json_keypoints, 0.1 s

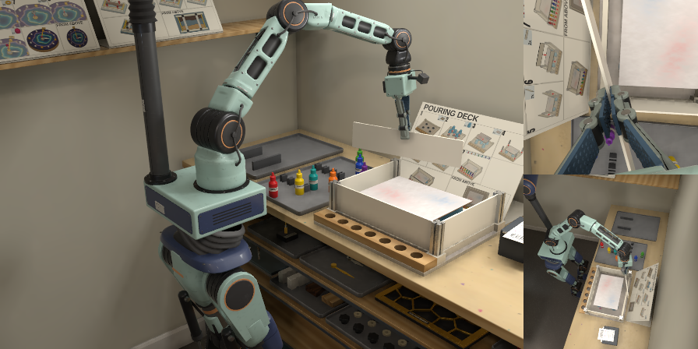R 625 -116 1092, 5 -14 -99, -95 -32 0, 3. Base. Camera -726 -1227 1647, 55 75 -37, 80 -60 -4
{"arm": {"points": [619.0, -98.9, 1210.3, 636.1, -112.3, 1091.7, 614.4, -119.7, 1091.7]}, "base": [0.0, 0.0, 0.000]}

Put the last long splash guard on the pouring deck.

{"arm": {"points": [634.3, -149.9, 1209.2, 648.4, -165.7, 1090.7, 628.8, -169.5, 1090.5]}}
